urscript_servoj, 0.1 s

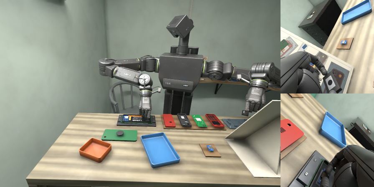R joints 92 52 -101 135 47 -69 74, 437 -107 19, 2 1 -100, 95 32 3, 2, tips 15 27 90, 15 48 92, 5 37 56, -8 34 50, -18 33 46. L joints 139 98 -121 134 -96 73 -157, 395 327 122, 0 0 -100, -96 28 0, 21, tips 15 -16 92, 15 -60 92, 5 -38 53, -9 -36 47, -19 -35 43. Torso joints 671. Base. Camera 1083 74 441, -87 -30 -38, -34 94 2
servoj([1.6015, 0.9121, -1.7551, 2.3592, 0.8213, -1.1963, 1.2934]) # right
rq_move(248) # right
set_thumb([0.015, 0.027, 0.090]) # right
set_index([0.015, 0.048, 0.092]) # right
set_middle([0.005, 0.037, 0.056]) # right
set_ring([-0.008, 0.034, 0.050]) # right
set_little([-0.018, 0.033, 0.046]) # right
servoj([2.4307, 1.7078, -2.1065, 2.3384, -1.6713, 1.2734, -2.7416]) # left
rq_move(189) # left
set_thumb([0.015, -0.016, 0.092]) # left
set_index([0.015, -0.060, 0.092]) # left
set_middle([0.005, -0.038, 0.053]) # left
set_ring([-0.009, -0.036, 0.047]) # left
set_little([-0.019, -0.035, 0.043]) # left
set_torso([0.671])
set_base([0.000, 0.000, 0.0000])

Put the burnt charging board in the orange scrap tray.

servoj([1.6284, 0.9141, -1.7350, 2.3649, 0.8666, -1.2103, 1.2811]) # right
rq_move(255) # right
set_thumb([0.015, 0.032, 0.088]) # right
set_index([0.016, 0.044, 0.089]) # right
set_middle([0.005, 0.037, 0.055]) # right
set_ring([-0.008, 0.034, 0.049]) # right
set_little([-0.017, 0.033, 0.045]) # right
rq_move(238) # left
set_thumb([0.015, -0.031, 0.086]) # left
set_index([0.016, -0.046, 0.086]) # left
set_little([-0.018, -0.035, 0.044]) # left
set_base([0.000, 0.000, -0.0002])
